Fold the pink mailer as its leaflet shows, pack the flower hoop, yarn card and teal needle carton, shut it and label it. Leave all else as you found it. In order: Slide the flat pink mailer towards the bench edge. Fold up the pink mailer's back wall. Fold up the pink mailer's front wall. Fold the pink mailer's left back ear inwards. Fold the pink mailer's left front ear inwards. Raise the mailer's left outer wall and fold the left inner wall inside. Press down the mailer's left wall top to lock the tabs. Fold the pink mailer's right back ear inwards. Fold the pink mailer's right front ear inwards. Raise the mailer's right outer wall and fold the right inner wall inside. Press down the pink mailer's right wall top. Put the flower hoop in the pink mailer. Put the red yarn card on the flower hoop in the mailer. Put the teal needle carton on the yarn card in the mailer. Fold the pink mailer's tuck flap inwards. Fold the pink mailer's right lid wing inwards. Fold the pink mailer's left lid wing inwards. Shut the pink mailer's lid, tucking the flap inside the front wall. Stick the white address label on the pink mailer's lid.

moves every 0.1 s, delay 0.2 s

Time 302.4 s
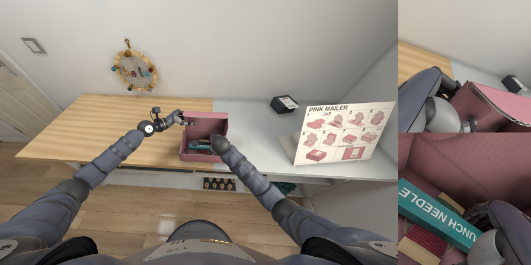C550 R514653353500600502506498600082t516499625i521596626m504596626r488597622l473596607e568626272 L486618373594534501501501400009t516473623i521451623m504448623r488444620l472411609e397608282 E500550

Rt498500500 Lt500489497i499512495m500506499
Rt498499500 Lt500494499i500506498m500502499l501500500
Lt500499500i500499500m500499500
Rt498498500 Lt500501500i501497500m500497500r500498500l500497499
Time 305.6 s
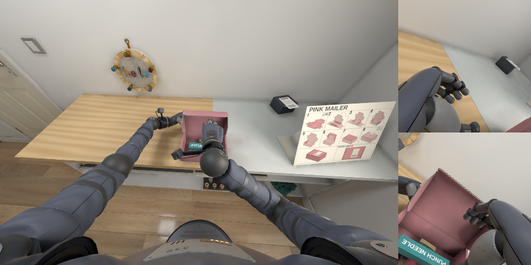C550 R502604338501591542503458591084t515497624i521596625m504596625r488597622l473596607e559624278 L491641388591534474472500404047t515484624i521422626m504422625r488422621l472420609e430603302 E500550

R491463521492495499500
R491477537489497499500e481469537
R492486548487498500500e497462541
R493489552487498500500e507455542
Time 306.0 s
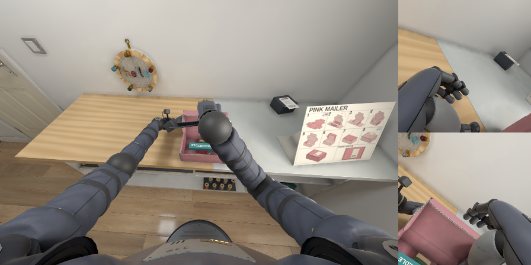C550 R498587350499596528495472596084t515497624i521596625m504596625r488597622l473596607e547612295 L493641388590534474472500404047t515484624i521422626m504422625r488422621l472420609e431603303 E500550

R494490553487499500500e510451538
R494491549488499500500e508451532
R496494530493500500500e505469518 L500499499501500500500
R500498511
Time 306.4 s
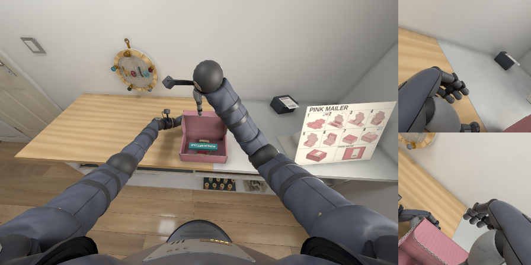C550 R495583370500600508493492599084t515497624i521596625m504596625r488597622l473596607e549591311 L493641387590534474472500404047t515484624i521422626m504422625r488422621l472420609e431603302 E500550

hold
hold
hold
hold
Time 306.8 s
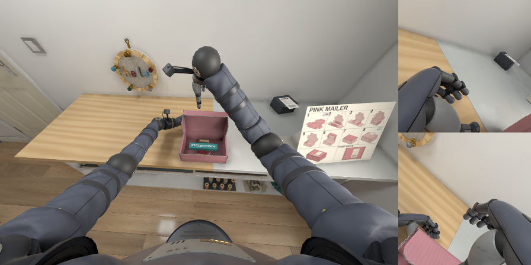C550 R495583371500600508493492599084t515497624i521596625m504596625r488597622l473596607e550589313 L493641387590535474472500404047t515484624i521422626m504422625r488422621l472420609e431604302 E500550

hold
L500500499
hold
hold
hold
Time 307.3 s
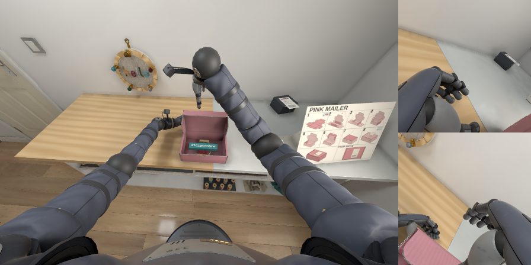C550 R495583371500600508494492599084t515497624i521596625m504596625r488597622l473596607e550589313 L493641387590534474472500404047t515484624i521422626m504422625r488422621l472420609e431604302 E500550

R500505500498500500500t500508500i500491500m500491500r500493500l500492503 L500500496499502499500
R500510500497500500500t500512500i500487500m500488500r500489500l500489503e505500500 L500500493499504498500
R500511499497499500500t500512500i500488500m500488500r500489500l500488502e508498501 L500500492500504498500
R500510499497499500500t500511500i500489500m500489500r500489500l499492500e507498501 L500500492500503498500
